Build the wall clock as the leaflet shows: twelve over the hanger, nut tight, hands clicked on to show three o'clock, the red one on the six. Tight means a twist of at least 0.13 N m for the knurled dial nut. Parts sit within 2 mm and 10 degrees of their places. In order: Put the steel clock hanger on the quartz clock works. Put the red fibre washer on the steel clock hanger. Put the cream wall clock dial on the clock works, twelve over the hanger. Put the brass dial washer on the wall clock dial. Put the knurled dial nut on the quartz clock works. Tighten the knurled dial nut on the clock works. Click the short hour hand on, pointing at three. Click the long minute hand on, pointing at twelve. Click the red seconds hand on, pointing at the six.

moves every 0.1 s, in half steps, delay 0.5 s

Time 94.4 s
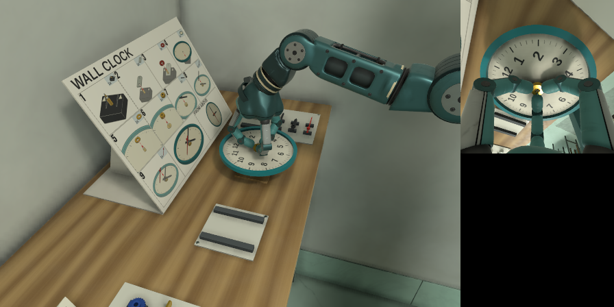C535 R514609411499600499595500470015t500484636i514508636m487508636e589557375

R501502502498384501500
R499500503499384503500t500499500
R498498501499384503500
R498498501500384500500
R498498501500388500500
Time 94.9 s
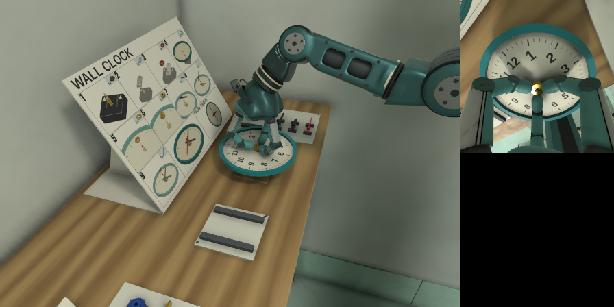C535 R514610411501600500597499524018t500482636i515509636m485508636e587555380

R499498498498404501500m499501500
R500500500498422501500
R500500500500434500500
R500500500500448500500
R502500499500472500500
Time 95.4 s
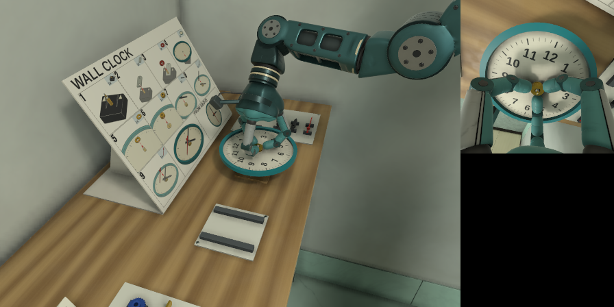C535 R514610411500600500529500596020t500481636i516509636m485509636e573541391

hold
hold
hold
Rt500500501
R500500500t500502501i498499500m502499500
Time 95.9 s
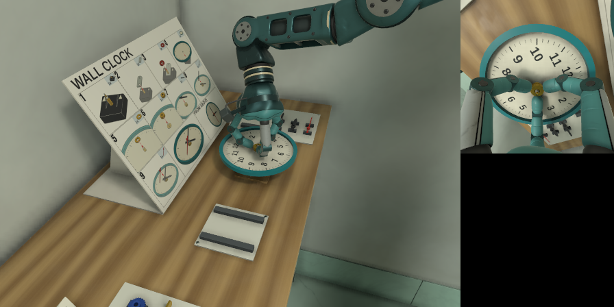C535 R514610411499600499477501597021t500481636i516509636m484509636e561525396

R500500500500504500500t500505500i496498500m504498500
R500500500500510500500t500505500
R500500500500536500500t500505500i496497500m500500501
R500500500500566500500t500500499i498499498m502499498
R502502499500586500500t500502497i496497496m505497496
R501502502500600500500
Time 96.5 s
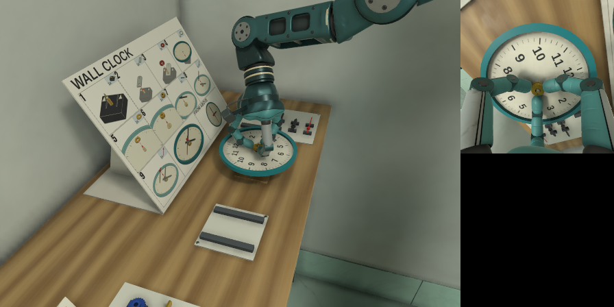C535 R514610411500600499477501597020t500482637i516509636m484509636e561525396

R501502502499612498500
R500502500500618500500
R502502499500618500500i495497497
R502502499500616500500t500503499m506497497
R502502499500616500500t500503498i493496496m506497496
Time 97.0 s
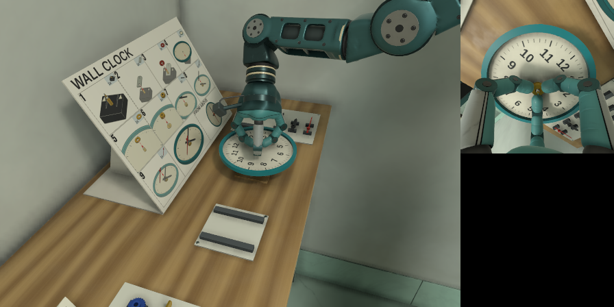C535 R514609411500600500526500597015t500485636i514508636m486508636e574542390

R502502499500616500500t500504498
R500502500501604502500m506497496
R500502500501562502500
Ri493496495
Rt500503498
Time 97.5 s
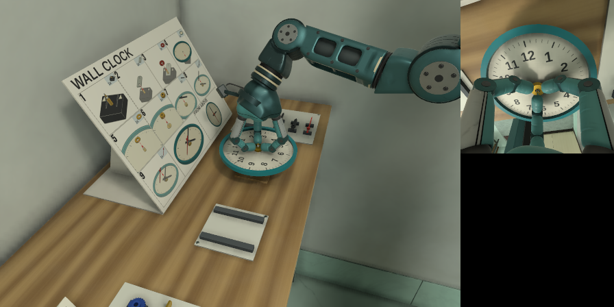C535 R514610411501600499596499527015t500485636i514508636m486508636e587555379

hold
Rt500502499i496498497m504498497
R500502500502496499500t500501500i499499500m501499500
R502502499500480500500t500499500i501500500m499500500
R502502499500440500500t500498500i501501500m498501500
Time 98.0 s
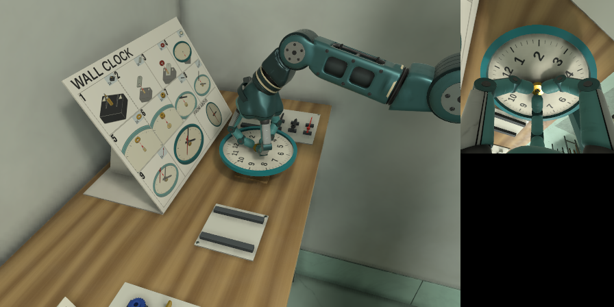C535 R514610411499600499595500470015t500485636i514508636m486508636e589557375

R503502501500404500500t500497500i502501500
R500502500500386500500
R498500501498384501500
R498500501498384501500
R498498501499384503500
R498498501501384502500
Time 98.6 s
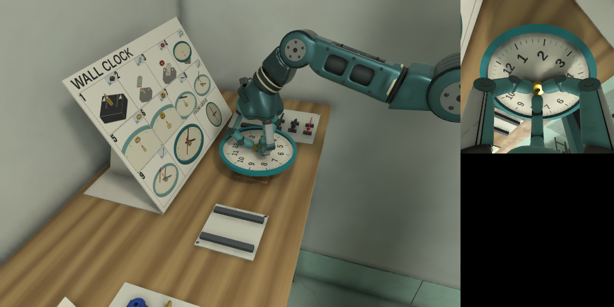C535 R514610411500600500600500498017t500483636i515509636m485509636e588556378

R498498501500390500500
R500498500500410500500
R500498500500428500500
R500500500500436500500
R500498500500452500500
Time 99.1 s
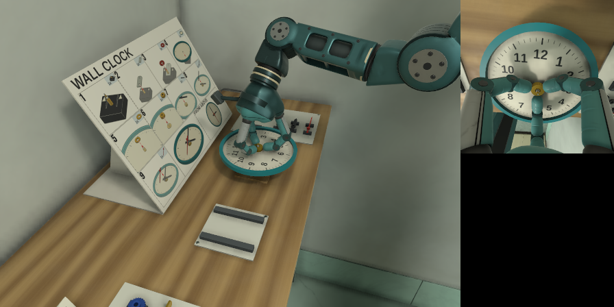C535 R514610411500600500553500585020t500482636i516510636m484509636e576544389

R502500499500476500500t500499501
hold
Rm499500500
hold
hold
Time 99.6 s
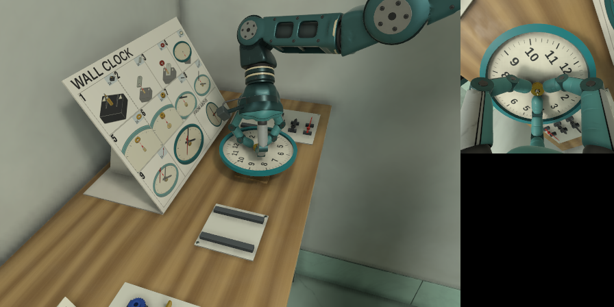C535 R514610411500600500487500599020t500482636i516510636m484509636e564530395

R500500500499504498500t500504500i497498500m503499501
R500500500499512498500t500506500i496497500m504498501
R498500501500540500500m504498500
R502502499500566500500t500502500i499500500m501500500
R503502498500584500500t500501498i498499498m503498497
R503502501500598500500t500502497i495497496m505497496
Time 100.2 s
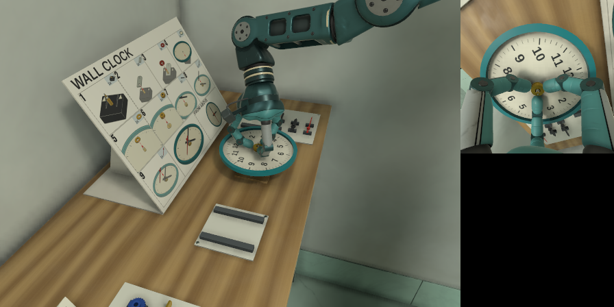C535 R514610411500600500477500597021t500481637i516510636m484509636e561526396

R503502501500610500500
R502502499500616500500
R501502497500618500500i496498498
R501502497500618500500
R502502499500618500500
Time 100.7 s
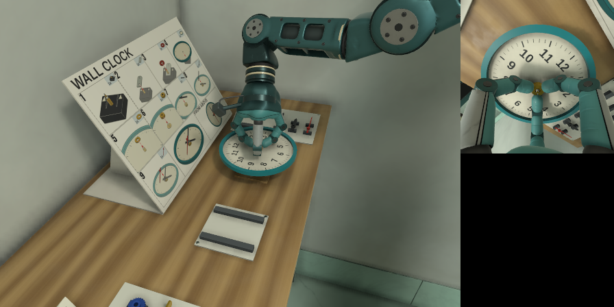C535 R514609411500600500518500598016t500485637i515508637m486508637e570538392

R502502499500616500500
R499502498501602502500
R499502498501562502500
hold
Ri495497497
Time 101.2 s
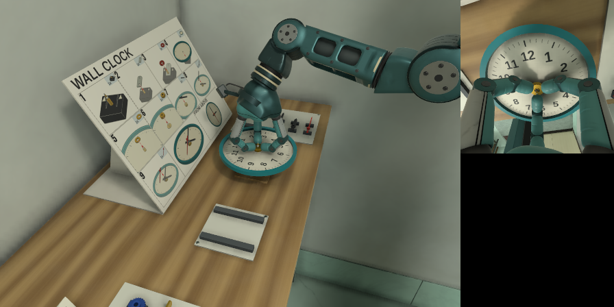C535 R514610411501600499596499527015t500484636i514508636m486508636e587555379

Rt500504498m505497497
Rt500503499i496498498m504498498
R500502500500496500500t500501500i499499500m501499500
R500502500500480500500t500499500i501500500m499500500
R502502499500440500500t500498500i501501500m498501500
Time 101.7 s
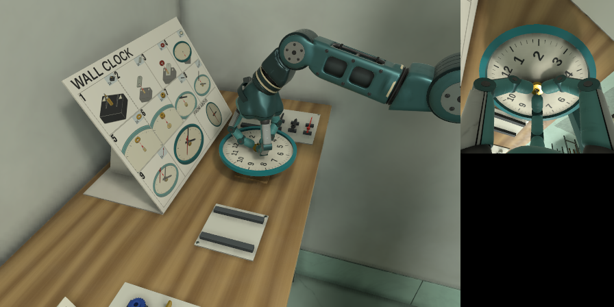C535 R514610411500600499595500470015t500484636i514508636m486508636e589557375

R502504499500404500500t500498500i502501500
R500502500500386500500m498501500
R498500501500384500500t500499500
R498498501499384503500
R498500501499384503500
R498500501498384501500
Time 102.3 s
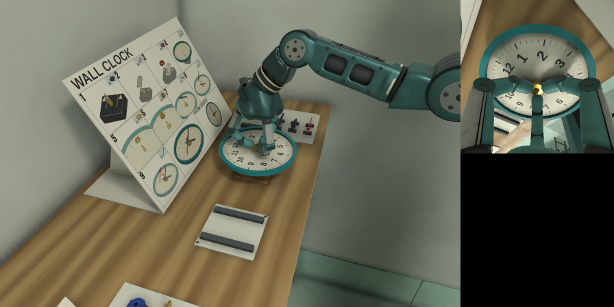C535 R514609411500600499599500488017t500483636i514508636m486508636e588557376

R498498501500392500500
R500498500500410500500
R500500500500428500500
R500500500500436500500
R502498499500452500500
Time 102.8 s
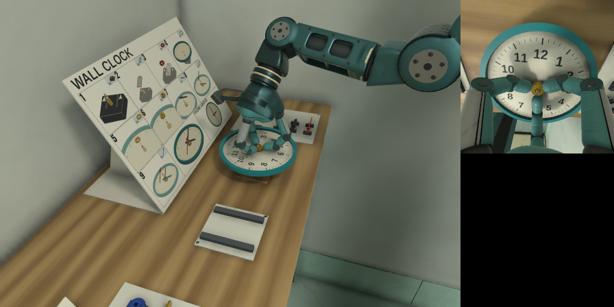C535 R514610411500600500552500585020t500481636i516509636m484509636e575544390

R502498499500476500500m499500500
hold
hold
hold
hold
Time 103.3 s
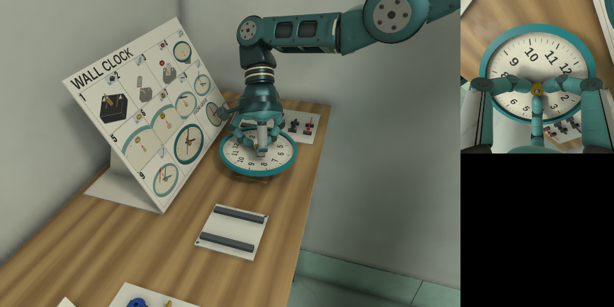C535 R514610411500600500487500599020t500481636i516509636m484509636e564530395

R500502500500504500500t500502500i498499500m502499500
R500502500500512500500t500505500i496498500m504498500
R500500500500538500500
R500500500500564500500t500499500i500500501m504498500
R502500499500580500500t500500499i498499498m502499498
R503502501500596500500t500502498i495497496m504498496
